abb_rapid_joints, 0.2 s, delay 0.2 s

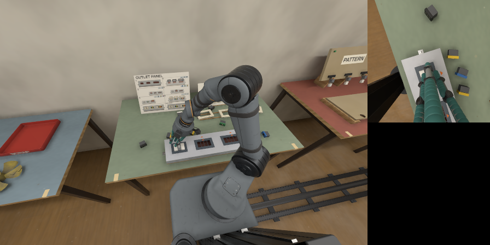R joints 53 -90 22 127 33 27 -121, 393 149 102, 2 33 -94, 90 41 17, 26. Torso joints 753. Base. Camera 14 156 761, 62 -11 -78, -17 -99 0
MoveAbsJ [53.0,-90.2,22.5,126.6,33.1,26.5,-121.3], vmax, fine, tool0;
g_MoveTo 26.0;
Set_torso [752.8];
Set_base [0.0,0.0,0.0];

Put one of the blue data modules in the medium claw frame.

MoveAbsJ [47.4,-74.8,22.4,123.2,19.1,27.3,-98.2], vmax, fine, tool0;
g_MoveTo 68.6;
Set_base [0.0,-0.1,0.0];
